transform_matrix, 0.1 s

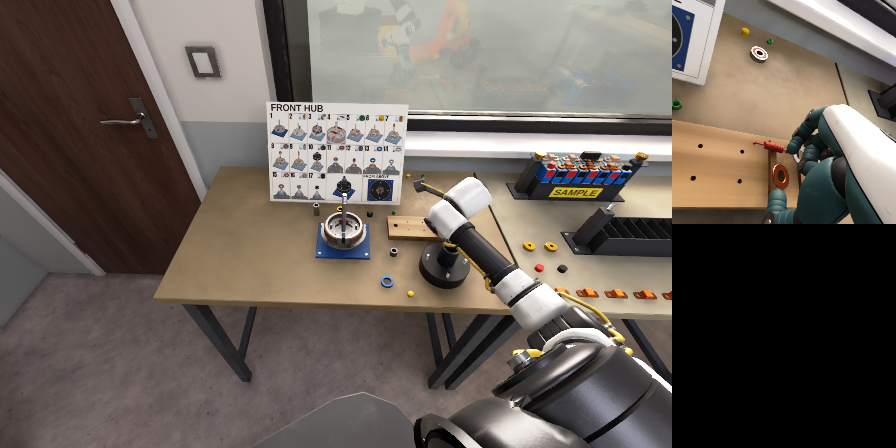R 445 -562 47, 8 6 -99, 61 -79 0, 24, tips 16 19 107, 16 73 108, 7 44 75, -10 40 66, -21 39 59. Base. Head -27 46. Camera 67 -43 653, 61 -31 -73, -45 -89 0
matrix: 0.786 0.612 0.084 0.445 0.609 -0.791 0.063 -0.562 0.105 0.002 -0.995 0.047; gripper: 0.024; thumb: 0.016 0.019 0.107; index: 0.016 0.073 0.108; middle: 0.007 0.044 0.075; ring: -0.010 0.040 0.066; little: -0.021 0.039 0.059
base: 0.000 0.000 0.000
head: -0.472 0.804

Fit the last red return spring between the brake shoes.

matrix: 0.908 0.408 0.097 0.449 0.406 -0.913 0.046 -0.563 0.108 -0.002 -0.994 0.049; gripper: 0.020; thumb: 0.017 0.022 0.106; index: 0.017 0.070 0.107; middle: 0.007 0.044 0.074; ring: -0.010 0.040 0.067; little: -0.021 0.039 0.060
